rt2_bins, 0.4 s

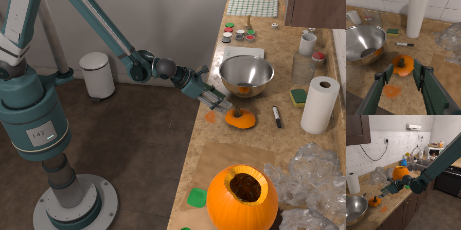R 614 711 136, 34 67 -67, 90 -45 1, 66. Camera 1531 -28 1160, -64 35 -68, 53 85 -7

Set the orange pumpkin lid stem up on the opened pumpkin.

0 129 130 125 129 130 128 153
